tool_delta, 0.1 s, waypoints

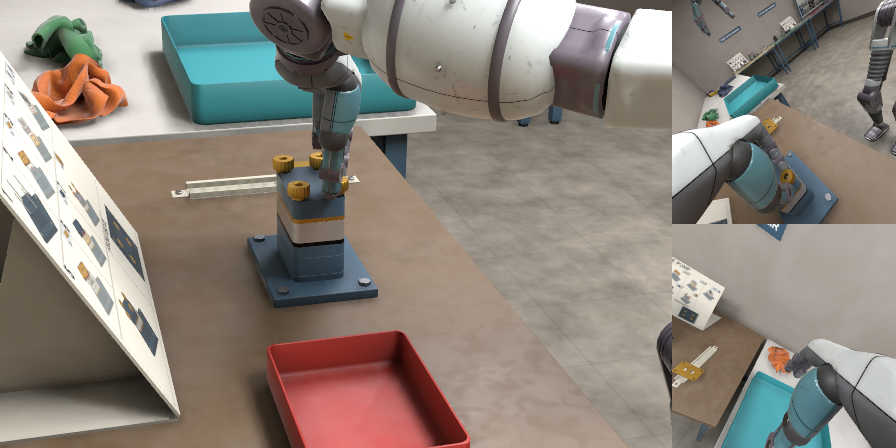R 57 140 1794, 0 100 0, -99 0 -13, 119, tips 21 -14 152, 30 130 154, 6 130 155. L 3 450 1156, 1 100 -2, -6 -1 -100, 8, tips 20 -37 153, 24 -76 154, 9 -54 86. Camera 585, 0 40 92, 100 -1 0

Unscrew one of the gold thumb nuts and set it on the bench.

R500500500500500500500 L500502499501500435492t503486496i502514496m500500495
